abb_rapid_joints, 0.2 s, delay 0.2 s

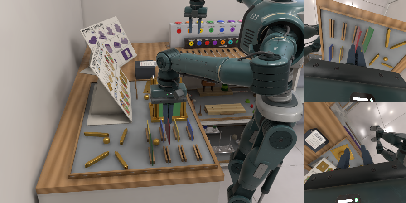R joints 122 71 -108 116 -76 97 -46, 382 -325 285, 0 0 -100, -100 1 0, 32. L joints 105 83 -111 115 -91 84 -39, 372 397 163, 0 0 -100, 94 34 0, 3. Torso joints 491. Base. Camera 206 1215 665, 23 -86 -46, -97 -25 -1
T_ROB_R: MoveAbsJ [121.8,71.4,-108.0,115.6,-75.8,96.6,-46.2], vmax, fine, tool0;
T_ROB_R: g_MoveTo 31.7;
T_ROB_L: MoveAbsJ [105.2,83.1,-111.0,114.6,-90.9,83.8,-38.6], vmax, fine, tool0;
T_ROB_L: g_MoveTo 2.9;
Set_torso [491.0];
Set_base [0.0,0.0,0.0];

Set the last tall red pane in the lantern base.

T_ROB_R: MoveAbsJ [122.2,71.2,-107.8,115.2,-75.3,97.2,-46.4], vmax, fine, tool0;
T_ROB_L: MoveAbsJ [117.7,75.2,-112.1,114.2,-81.9,91.6,-32.2], vmax, fine, tool0;
T_ROB_L: g_MoveTo 0.0;
Set_torso [485.9];
